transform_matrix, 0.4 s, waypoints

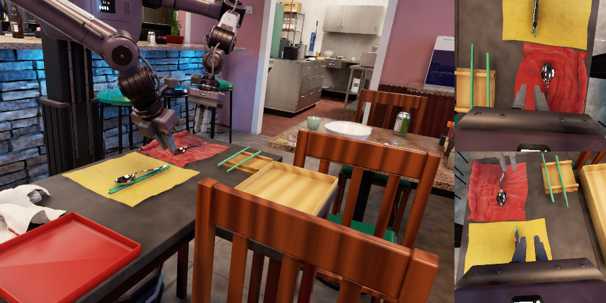R 441 -100 92, 0 54 -84, 100 0 0, 16. L 398 107 93, 0 -25 -97, -100 0 0, 16. Base. Camera 987 -743 379, -47 82 -33, 85 52 8
right matrix: -0.006 1.000 0.000 0.441 0.843 0.005 0.538 -0.100 0.538 0.003 -0.843 0.092; gripper: 0.016
left matrix: 0.002 -1.000 -0.002 0.398 -0.969 -0.002 -0.246 0.107 0.246 0.002 -0.969 0.093; gripper: 0.016
base: 0.000 0.000 0.000

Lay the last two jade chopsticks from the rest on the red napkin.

right matrix: -0.006 1.000 0.001 0.463 0.867 0.005 0.497 -0.203 0.497 0.004 -0.867 0.075
left matrix: 0.030 -1.000 -0.005 0.541 -1.000 -0.030 -0.004 0.129 0.004 0.005 -1.000 0.071
